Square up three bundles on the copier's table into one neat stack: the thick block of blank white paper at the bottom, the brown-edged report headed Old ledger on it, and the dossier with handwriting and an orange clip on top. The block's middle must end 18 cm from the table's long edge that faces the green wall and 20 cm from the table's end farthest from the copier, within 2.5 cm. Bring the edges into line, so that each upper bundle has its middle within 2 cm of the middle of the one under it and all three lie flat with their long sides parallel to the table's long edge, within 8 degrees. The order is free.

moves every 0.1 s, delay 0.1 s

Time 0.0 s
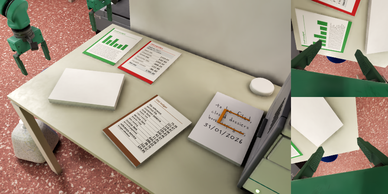C547 R394659442500600500444500417104e341616518 L451656516500600500444500417104e411619598

hold
R501500500500499500500
R502501501500497500500 L500501500500501500500
R507503503500491500500 L499503502500505500500
R513505505500483499500 L498506503499509499500
R521508507499475498500 L498509505499513498500
R526510509499468498500 L497512506499516499500
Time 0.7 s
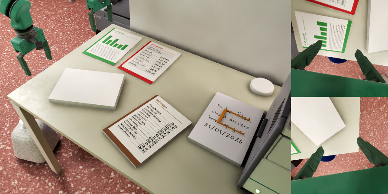C547 R397660443500600500456500410104e342616518 L451657517501600499439500421104e411620599

R529511511499464498500 L497513507499518499500
R531510511500462497500 L496513507498519499500
R530511512500461497500 L496513506498520498500
R530511512500461498500 L496513506498520498500
R530512512501462498500 L496514506498519499500
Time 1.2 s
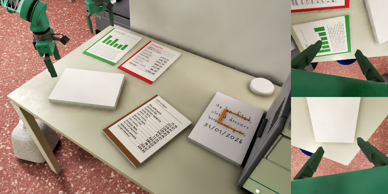C547 R411666448504600501519500402104e346616517 L449664520503600496417500445104e407624605

R530511512501462498500 L496513507498519499500
R530511512501461497500 L496513507498519500500
R530511512502462498500e517490493 L496513507498519500500
R529511512502463498500e520488492 L496514506498519500500
R529510511502463498500 L496513506497519499500
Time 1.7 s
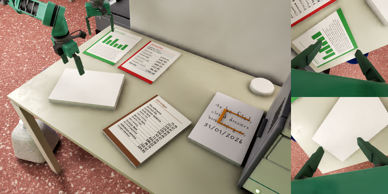C547 R427672455505600507579501438104e355613514 L447671524502600492403500478104e405628612

R525510511502466499500 L496512506498516500500
R521507509501472499500 L496510505499513500500
R514505505500481499500 L498506502499510500500
R507503503500490500500 L498504503499506500500
R503502502500496500500
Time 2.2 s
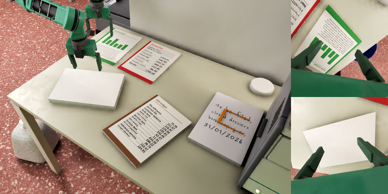C547 R439677459501599512599500489104e364608510 L445677526499599488400500505104e403630616

hold
hold
hold
B501499500
B506493496
L500500499 B516481491
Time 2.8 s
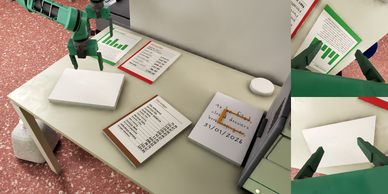C547 R440677460501599512600500493104e365607510 L445677527499599488400500507104e402630617

R500498496500500500500 B526469486
B533461482
R500499498 B536458480
B534460481
B529465484
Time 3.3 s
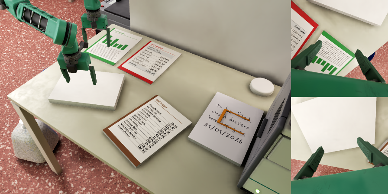C547 R435677434502599512599500487104e363607489 L444677500499599487401500512104e406630593

B522474488
B511487493
hold
hold
hold
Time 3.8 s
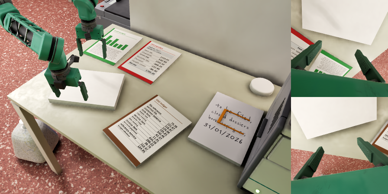C547 R431677416502599512599500483104e361607473 L442677482498599488401500516104e408630576

hold
hold
hold
R501503500 L501503500
R503507500 L502507500
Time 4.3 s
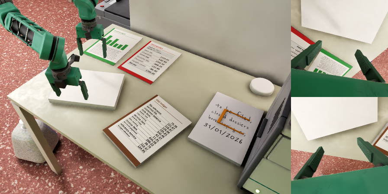C547 R431677417502599512599500484104e361607474 L442677483498599488401500516104e407630577

R505517501 L504517501
R506526500500499500500 L505527501500499500500
R504536501 L503536501
R502540500 L501540500
R500539500 L500538500
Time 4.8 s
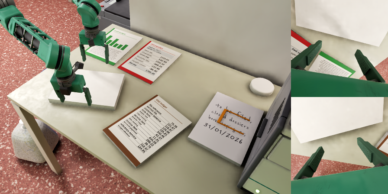C547 R433688417502599512599500484104e363609472 L443688483498599488401500515104e408631578

R500532500 L500531500
R500519499 L500520500
R500510499 L500510500
L500503499
hold
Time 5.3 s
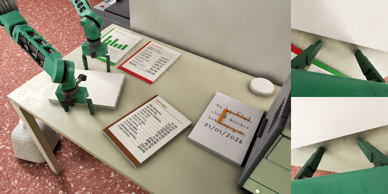C547 R433701417502599512599500484104e366610470 L443701483498599488401500515104e408633578

R500502500
hold
R500501500
R500499502 L500501497
R501498506 L499499494
R502498512 L498497486
R502499516 L497496481
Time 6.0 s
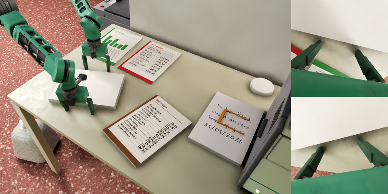C547 R433701418502599512599500484104e365611471 L443701482498599488401500515104e408633577

R502500515 L498496484
R500501510 L498497490
R495501511502503500500 L495496490498502500500
R486500511503505500500 L492495489497505500500
R474499512504509499500 L486494488496509500500
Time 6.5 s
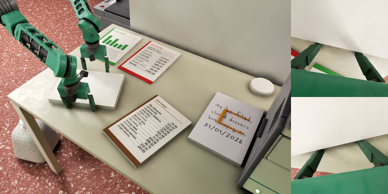C547 R433701421501600508599500484104e362614476 L443700478498600491401500516104e409631572

R465498512505513499500 L482492486496512501500
R460498513505515499500 L480491485496514501500
R461498512505515499500 L480491483495514501500
R461498512505515498500 L480492482495515501500
R462500512505515498500e471505520 L479493481495515501500e498500498
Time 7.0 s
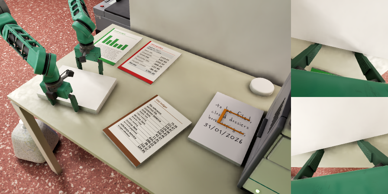C547 R414700423503600507593500464104e347622485 L435701477496600493407499536104e408631571

R466501512505514499500 L479494482495513502500e497499496
R473501512505511499500 L481495483495511502500e497499497
R483502512504508498500 L485495485495508502500e498499498
R492502511504505498500 L488495487495505502500e498500499
R499502510505503498500 Le499500500
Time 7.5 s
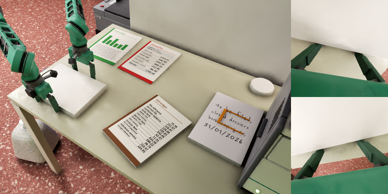C547 R397701425505600506584499446104e335624494 L428701474495600494416499554104e406630569

hold
hold
R501501506 L495496493
R499501503 L497497497
R495501497 L501498503
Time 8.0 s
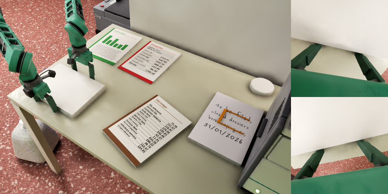C547 R396701425506600507584499445104e334624495 L428701474495600493416500555104e406630569

R493499492 L505497508
R494489492 L506490508
R498477495 L503478504
R499460498 L501459501
R500448499 L502448501
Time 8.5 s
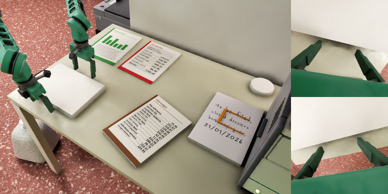C547 R393696423507599510583500444104e335623493 L429696476493599490417500556104e406631573

R504455499 L507455500500501500500
R508470498500502501500 L516470500501502500500
R516486495500504501500 L531486501501503500500
R523495492500505500500 L546495500500504500500
R529499490500505500500 L557500501500506500500
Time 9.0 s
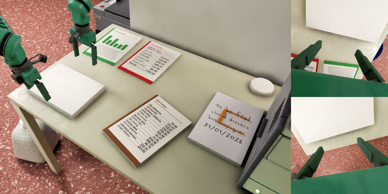C547 R397678421507599509581500442104e336619492 L436677476493599490418500558104e409628571

R531500490501506500500 L562500501500507500500
R532500490500506500500 L564500501500506500500
R532500490500506500500 L563500502500506500500
R527500491500506500500 L555499502500506499500
R522500492500505499500 L545499501500505499500
